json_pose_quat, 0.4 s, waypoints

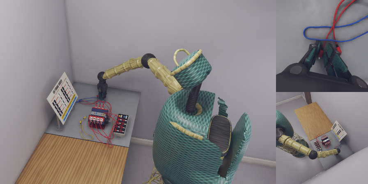R 835 -585 18, 1 0 -100, 98 -19 1, 22. Base. Camera 56 934 1534, 21 -73 -65, -94 -34 8
{"arm": {"position": [0.835, -0.585, 0.018], "rotation": [0.002, 0.770, 0.638, 0.004], "gripper": 0.022}, "base": [0.000, 0.000, 0.000]}

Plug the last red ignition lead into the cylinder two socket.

{"arm": {"position": [0.836, -0.577, 0.016]}}
